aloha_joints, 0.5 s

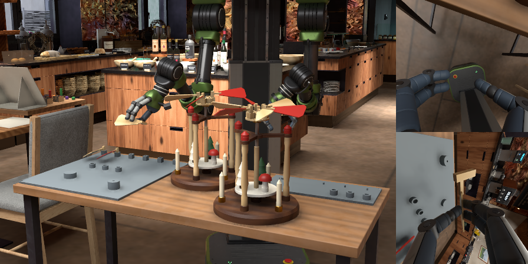R joints 22 12 115 -21 -109 4, 562 -508 199, 61 -64 -47, 52 -13 85, 0, tips 0 -7 144, 12 7 146, -12 6 147. L joints -18 -6 129 45 -107 108, 383 39 109, 14 -9 -99, -29 -96 4, 40, tips 0 29 129, 12 -28 131, -12 -28 130. Torso joints 612. Base. Camera 2404 -277 539, -98 0 -21, 0 100 -1
[-0.313, -0.102, 2.258, 0.782, -1.868, 1.883, 0.32, 0.000, 0.029, 0.129, 0.012, -0.028, 0.131, -0.012, -0.028, 0.130, 0.379, 0.209, 2.011, -0.359, -1.901, 0.074, 0.00, 0.000, -0.007, 0.144, 0.012, 0.007, 0.146, -0.012, 0.006, 0.147, 0.612, 0.000, 0.000, 0.000]

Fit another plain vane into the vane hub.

[-0.313, -0.102, 2.258, 0.782, -1.868, 1.884, 0.32, 0.000, 0.029, 0.129, 0.012, -0.028, 0.131, -0.012, -0.028, 0.130, 0.461, 0.354, 2.062, 0.269, -1.898, 0.780, 0.00, 0.000, 0.009, 0.136, 0.012, -0.006, 0.139, -0.012, -0.009, 0.139, 0.612, 0.000, 0.000, 0.000]
